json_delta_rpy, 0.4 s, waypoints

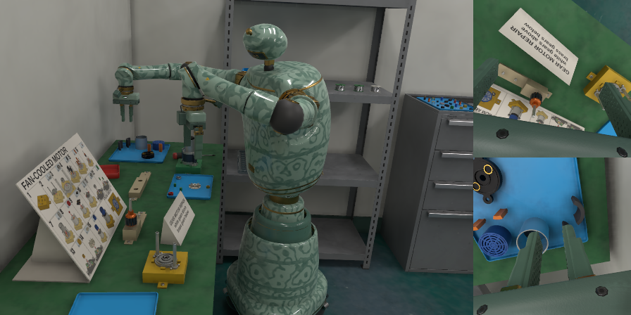R 575 -505 161, 0 -1 -100, 94 -35 0, 24. L 480 286 269, 0 0 -100, 0 100 0, 110. Base. Camera 799 1449 672, -35 -88 -33, -93 35 5

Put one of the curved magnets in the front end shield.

{"right": {"position": {"x": 0.0, "y": 0.6, "z": 0.3}, "rotation": {"roll": -0.1, "pitch": 0.0, "yaw": 0.0}}, "left": {"position": {"x": 0.0, "y": 0.5, "z": -0.2}, "rotation": {"roll": -0.1, "pitch": 0.0, "yaw": 0.0}}, "base": {"forward": -2.3, "left": -54.6, "turn_left": 0.0}}
